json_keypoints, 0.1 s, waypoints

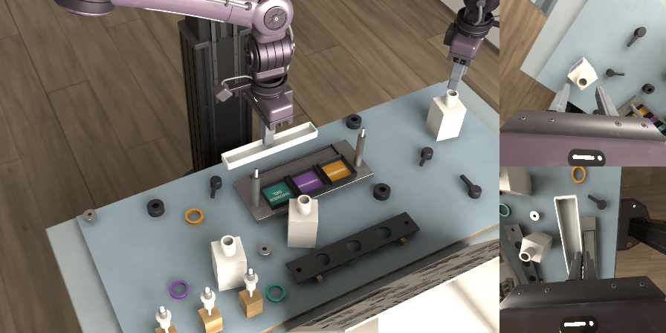R 396 -120 1027, 0 0 -100, -100 0 0, 2. L 421 321 1024, 0 0 -100, 56 -83 0, 46. Base. Camera 1178 -545 1933, -60 30 -74, 45 89 -1
{"right": {"points": [396.5, -119.2, 1147.0, 407.3, -119.8, 1027.0, 385.4, -119.7, 1027.0]}, "left": {"points": [420.9, 321.9, 1144.1, 439.6, 294.1, 1024.2, 402.2, 348.8, 1024.0]}, "base": [0.0, 0.0, 0.000]}

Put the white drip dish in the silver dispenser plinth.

{"right": {"points": [374.0, -74.4, 1147.0, 384.5, -74.9, 1027.0, 364.0, -74.9, 1027.0]}, "left": {"points": [420.7, 321.7, 1143.6, 439.8, 294.0, 1023.7, 402.0, 348.5, 1023.4]}, "base": [0.1, 0.0, 0.000]}
